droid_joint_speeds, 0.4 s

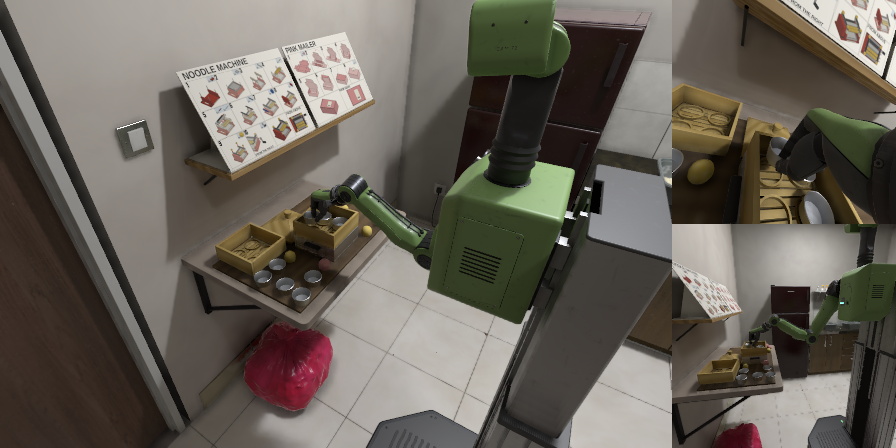R joints 19 13 104 -73 26, 610 -256 137, 26 4 -96, 90 -38 22, 0, tips 15 41 124, 16 53 125, 7 45 63, -10 43 55. Torso joints 735. Base. Camera -4 578 828, 44 -69 -57, -84 -54 -1

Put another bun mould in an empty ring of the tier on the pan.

[-0.10, -0.01, -0.16, 0.25, 0.00, 1.00, 0.000, 0.000, 0.000, 0.000, 0.000, 0.000, 0.000, 0.000, 0.000, 0.000, 0.000, 0.000, 0.000, 0.000, 0.000, 0.000]
